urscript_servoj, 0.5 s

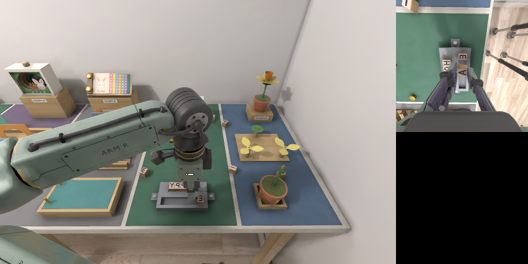R joints -86 103 68 140 -115 -94 25, 506 62 79, 0 0 -100, -99 -14 0, 21. Torso joints 598. Base. Camera 239 11 513, 75 10 -66, 13 -99 0
servoj([-1.4986, 1.7903, 1.1883, 2.4386, -1.9993, -1.6407, 0.4344])
rq_move(209)
set_torso([0.598])
set_base([0.000, 0.000, 0.0000])

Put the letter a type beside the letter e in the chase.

servoj([-1.5019, 1.7733, 1.2194, 2.4551, -1.9750, -1.6243, 0.4371])
rq_move(219)
